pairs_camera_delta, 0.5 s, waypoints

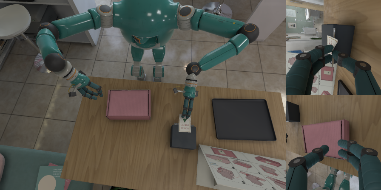R -220 0 766, 50 53 69, -86 18 48, 18, tips 0 -18 146, 12 17 147, -12 17 147. L 215 102 804, -15 98 9, 9 -7 99, 0, tips 0 5 144, 12 -7 146, -12 -7 147. Base. Camera 891, -5 -37 -93

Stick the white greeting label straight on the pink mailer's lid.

R: position x=+0 y=+0 z=+0 grip=+1 thumb thumb_x=+0 thumb_y=+0 thumb_z=+0 index index_x=+0 index_y=+0 index_z=+0 middle middle_x=+0 middle_y=+0 middle_z=+0 | L: position x=-23 y=-48 z=-61 rotation rx=+0.8 ry=+0.0 rz=-0.4 thumb thumb_x=+0 thumb_y=-7 thumb_z=-3 index index_x=+0 index_y=+9 index_z=-4 middle middle_x=+0 middle_y=+9 middle_z=-4 | base forward=+0 left=+0 turn_left=+0.0
